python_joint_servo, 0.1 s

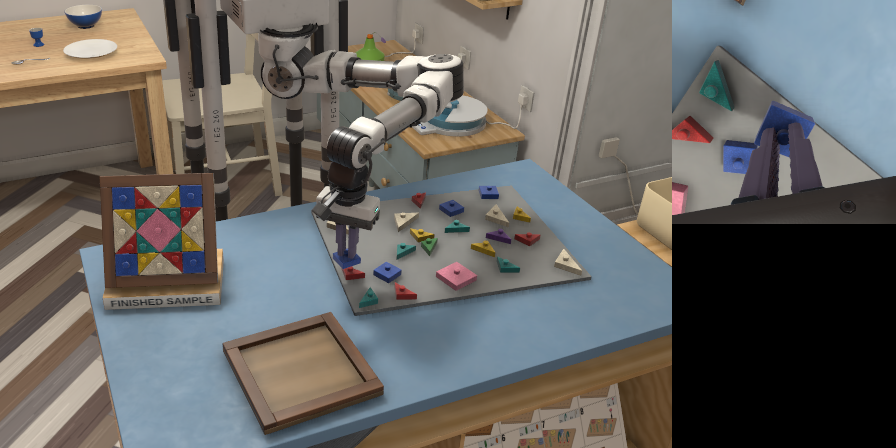R joints -49 97 90 111 83 88 -16, 699 -51 86, -1 0 -100, -71 -70 0, 11. Torso joints 677. Base. Camera 1810 -553 936, -77 33 -54, 39 92 1
arm.servo_j([-0.863, 1.687, 1.567, 1.942, 1.455, 1.540, -0.284])
arm.gripper.move(0.011)
torso.move(0.677)
base.move(0.000, 0.000, 0.000)

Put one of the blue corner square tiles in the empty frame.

arm.servo_j([-0.697, 1.684, 1.585, 1.747, 1.465, 1.544, -0.211])
arm.gripper.move(0.000)
